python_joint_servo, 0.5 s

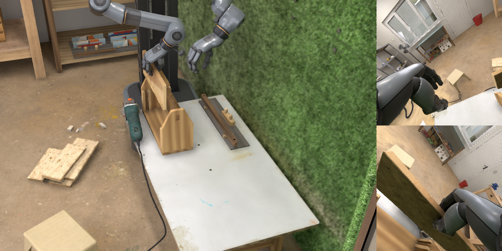R joints 35 27 -79 97 41 -115 158, 372 -111 643, -26 -1 -97, 11 -99 -2, 10, tips 17 31 123, 24 57 124, 6 57 124, -14 57 120. L joints 61 23 -44 54 89 -60 -50, 700 8 835, 4 -14 -99, -26 95 -15, 36, tips 17 -20 124, 26 -73 125, 6 -73 125, -15 -74 121. Torso joints 607. Base. Camera 2218 -427 1711, -78 20 -59, 24 97 1
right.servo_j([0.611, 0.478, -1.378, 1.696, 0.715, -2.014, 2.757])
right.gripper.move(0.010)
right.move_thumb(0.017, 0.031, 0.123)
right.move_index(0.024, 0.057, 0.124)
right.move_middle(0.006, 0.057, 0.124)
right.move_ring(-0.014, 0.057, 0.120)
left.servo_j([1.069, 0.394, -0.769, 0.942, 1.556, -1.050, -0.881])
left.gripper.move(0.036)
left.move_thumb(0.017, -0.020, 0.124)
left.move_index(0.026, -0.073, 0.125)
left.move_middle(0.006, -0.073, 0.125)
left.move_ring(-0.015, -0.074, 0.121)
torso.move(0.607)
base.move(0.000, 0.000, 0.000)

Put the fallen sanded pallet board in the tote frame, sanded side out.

right.servo_j([0.624, 0.413, -1.375, 1.528, 0.766, -1.957, 2.663])
right.gripper.move(0.000)
right.move_thumb(0.021, 0.065, 0.108)
right.move_index(0.022, 0.036, 0.114)
right.move_middle(0.006, 0.045, 0.118)
right.move_ring(-0.014, 0.054, 0.119)
left.servo_j([1.067, 0.396, -0.769, 0.948, 1.555, -1.050, -0.878])
left.gripper.move(0.037)
left.move_index(0.026, -0.072, 0.125)
left.move_middle(0.006, -0.073, 0.124)
